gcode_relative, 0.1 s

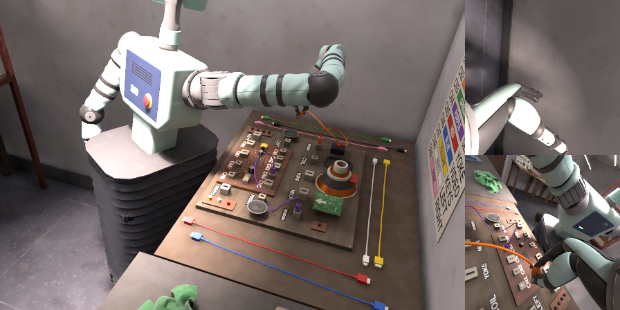R 357 -328 1012, -8 -15 -99, -86 51 0, 4, tips 9 24 105, 16 45 106, 5 38 53. L 53 303 590, 94 1 35, -27 -61 74, 81, tips 13 10 103, 18 -89 104, 3 -90 105. Base. Camera -553 -1070 1613, 53 63 -56, 78 -62 4

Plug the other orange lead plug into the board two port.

T1 G91 G1 X-16.0 Y-1.8 Z-7.8 A-2.7 B2.2 C-5.2 S0.0
